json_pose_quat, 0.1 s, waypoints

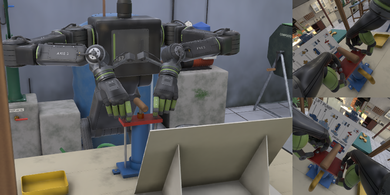R 528 -166 178, 1 20 -98, 100 4 2, 12, tips 17 27 105, 18 64 108, 7 45 63, -10 43 56, -22 41 51. L 531 -67 180, -2 -20 -98, -90 43 -7, 10, tips 17 -29 107, 18 -65 107, 7 -44 73, -10 -40 62, -21 -39 58. Base. Camera 1591 -519 612, -89 35 -30, 36 93 1
{"right": {"position": [0.528, -0.166, 0.178], "rotation": [0.064, -0.690, -0.717, -0.076], "gripper": 0.012, "thumb": [0.017, 0.027, 0.105], "index": [0.018, 0.064, 0.108], "middle": [0.007, 0.045, 0.063], "ring": [-0.010, 0.043, 0.056], "little": [-0.022, 0.041, 0.051]}, "left": {"position": [0.531, -0.067, 0.180], "rotation": [0.060, 0.527, -0.844, 0.080], "gripper": 0.010, "thumb": [0.017, -0.029, 0.107], "index": [0.018, -0.065, 0.107], "middle": [0.007, -0.044, 0.073], "ring": [-0.010, -0.040, 0.062], "little": [-0.021, -0.039, 0.058]}, "base": [0.000, 0.000, 0.000]}

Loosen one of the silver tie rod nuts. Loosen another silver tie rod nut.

{"right": {"position": [0.528, -0.167, 0.178], "rotation": [0.072, -0.781, -0.617, -0.068], "thumb": [0.016, 0.027, 0.106], "index": [0.017, 0.063, 0.108], "middle": [0.007, 0.044, 0.063]}, "left": {"position": [0.533, -0.067, 0.180], "rotation": [0.056, 0.454, -0.885, 0.086], "gripper": 0.011, "index": [0.018, -0.064, 0.107], "middle": [0.007, -0.043, 0.074], "ring": [-0.010, -0.040, 0.063], "little": [-0.021, -0.039, 0.059]}, "base": [0.000, -0.001, 0.000]}
